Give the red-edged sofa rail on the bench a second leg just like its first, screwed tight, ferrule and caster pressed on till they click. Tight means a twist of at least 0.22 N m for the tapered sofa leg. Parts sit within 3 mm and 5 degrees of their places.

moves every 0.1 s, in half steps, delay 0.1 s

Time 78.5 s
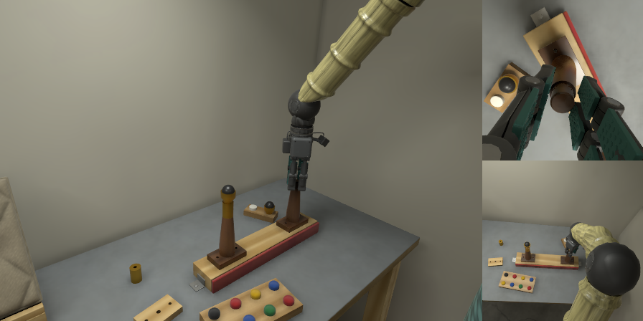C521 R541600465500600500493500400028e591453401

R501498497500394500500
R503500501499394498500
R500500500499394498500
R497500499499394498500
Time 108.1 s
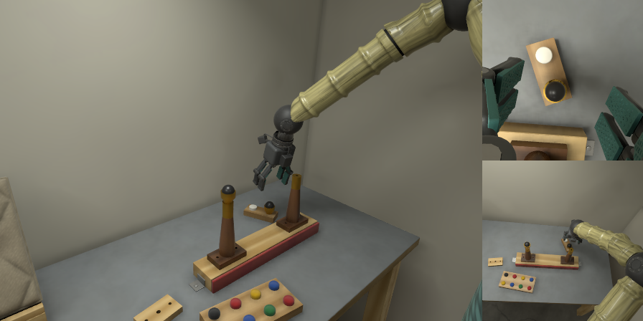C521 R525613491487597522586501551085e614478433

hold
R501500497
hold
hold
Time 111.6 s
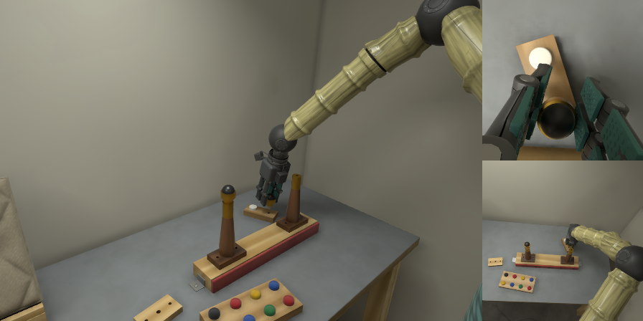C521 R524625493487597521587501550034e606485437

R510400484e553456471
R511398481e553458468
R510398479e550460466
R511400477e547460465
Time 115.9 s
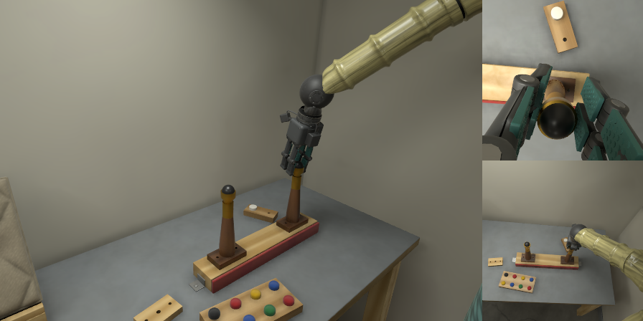C521 R539588469487597521587500550034e634461415

R498522501e492508511
R499528503
R499534503
R499536503
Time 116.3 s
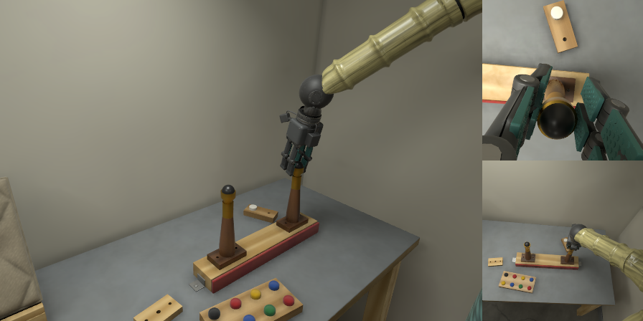C521 R539588469488597521587500550034e634462416

R497536504
hold
hold
hold
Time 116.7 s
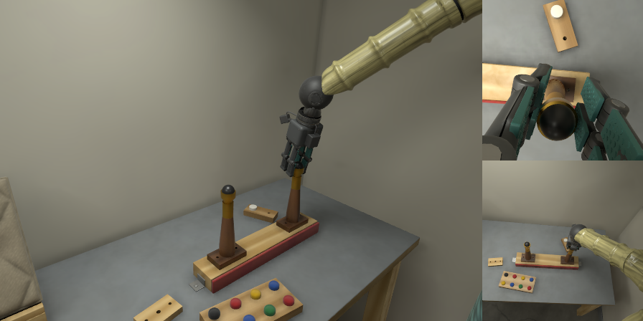C521 R539589469488597521587500550034e634462416

R498524501
R498514501
R498504501
R500498500
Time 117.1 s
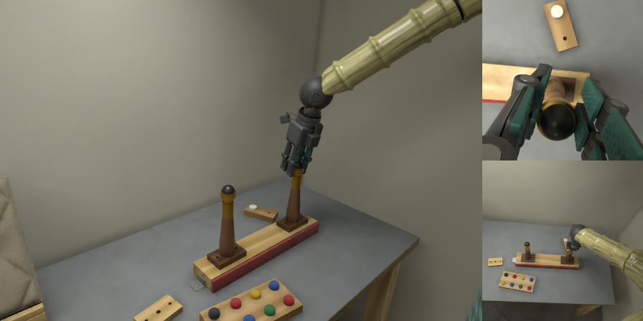C521 R539589469488597521587500550034e634462416

R497496499
hold
hold
R499498498500500500500
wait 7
R499498498500500500517
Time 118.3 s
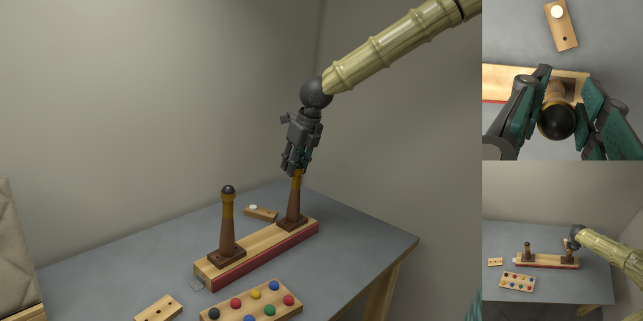C521 R539589469487597521587500550034e635462416

hold
hold
hold
R500496500500500500540
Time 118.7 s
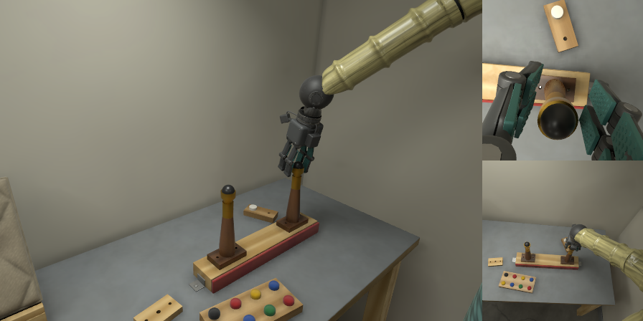C521 R539588469487597521587501550051e635462416

R503472496502500499540
R504446491502500499540
R506424486500500500525
R507416483
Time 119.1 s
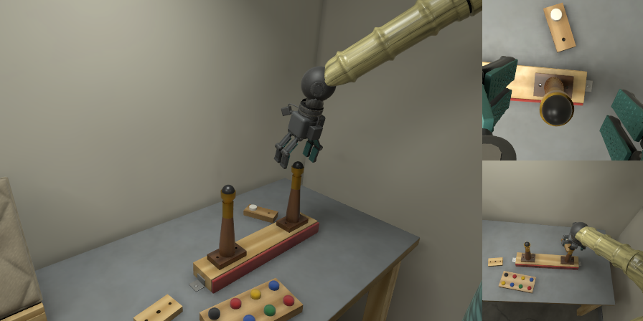C521 R540581468488597522587500550102e637460413

R509414482
R510420484
R508436485
R503456489
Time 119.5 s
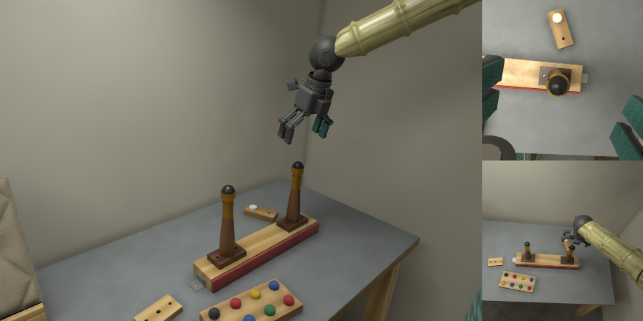C521 R542563464487597521587500550112e646456406

R501478497
R500494500
hold
hold
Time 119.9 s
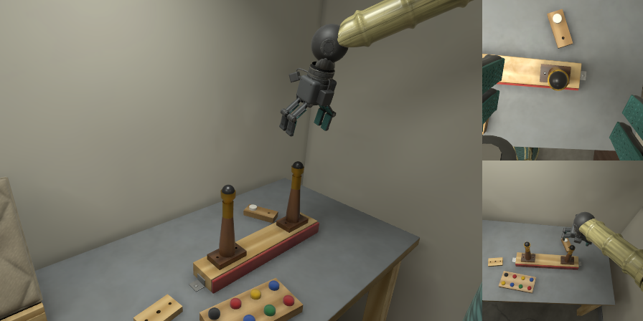C521 R542559464488597521587500550112e649455403

hold
hold
hold
hold
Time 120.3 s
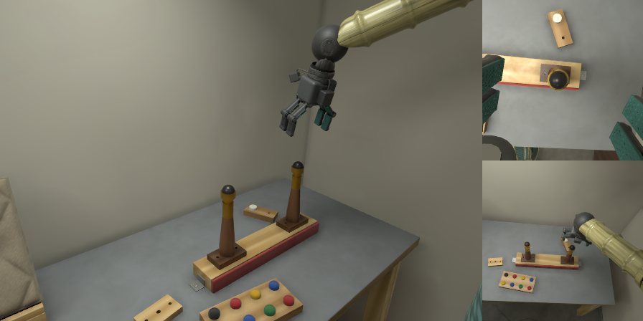C521 R542559464488597521587500550112e649455403

hold
hold
hold
hold
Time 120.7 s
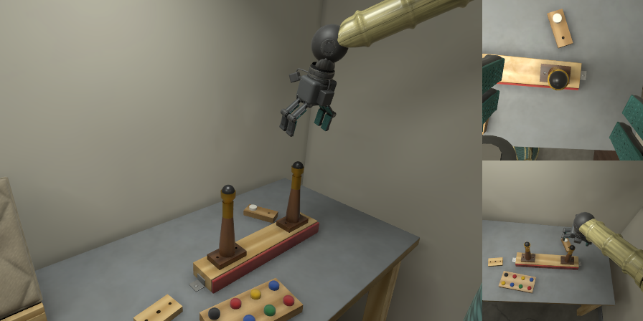C521 R542559464488597521587500550112e649455403

done
